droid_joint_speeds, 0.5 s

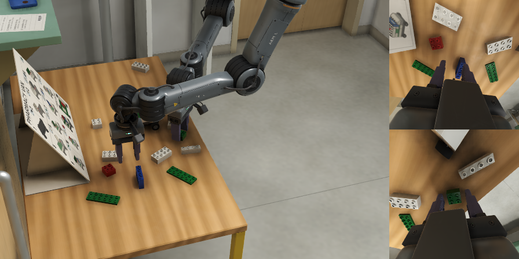R joints 5 -8 -51 73 5 -83 89, 314 97 23, 0 0 -100, -67 -74 0, 52. L joints 18 2 4 71 -37 -89 -58, 522 239 82, 0 0 -100, -100 1 0, 41. Torso joints 517. Base. Camera 751 1492 1183, -26 -74 -62, -95 31 3

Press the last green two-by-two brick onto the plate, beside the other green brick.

[0.01, 0.01, 0.01, -0.02, -0.15, 0.03, 0.13, 0.82, 0.00, 0.00, 0.00, 0.00, 0.00, 0.00, 0.00, 0.56, 0.001, 0.000, 0.000, 0.000]
